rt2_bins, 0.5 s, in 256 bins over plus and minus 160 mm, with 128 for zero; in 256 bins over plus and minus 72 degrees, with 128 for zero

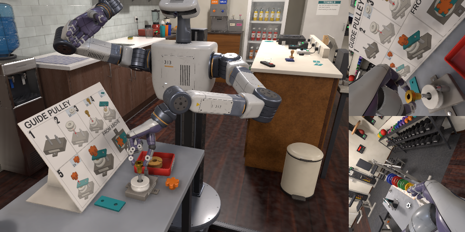R 537 -161 485, 76 62 -20, 52 -77 -38, 96, tips 15 -12 123, 21 106 124, 4 106 125, -13 107 122, -28 104 102. L 649 53 110, 38 6 -92, -17 99 0, 12, tips 15 -28 124, 15 -64 125, 7 -45 62, -10 -42 56, -22 -42 51. Camera 1271 385 553, -87 -31 -39, -33 94 0

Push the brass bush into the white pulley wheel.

0 128 128 128 128 128 128 0 128 128 128 128 128 128 128 128 128 128 128 128 128 128 128 128 128 117 128 128 128 255 128 128 128 128 128 128 128 128 128 128 128 128 128 128 128
